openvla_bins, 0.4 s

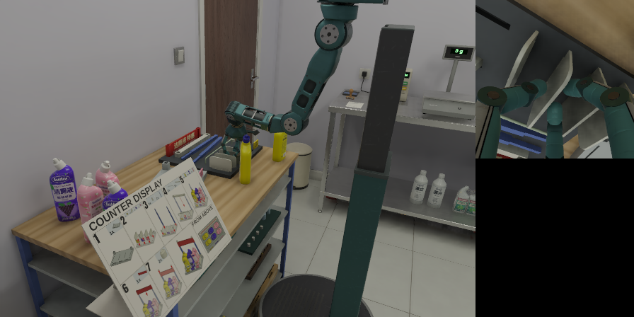R -26 -23 1641, -18 86 47, -42 37 -83, 21, tips 0 -19 153, 16 10 153, -16 9 153. Base. Camera 718, 2 -91 -41

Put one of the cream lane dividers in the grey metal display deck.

128 128 128 128 128 128 18 128 133 129 124 126 128 132 125 128 128 128 128
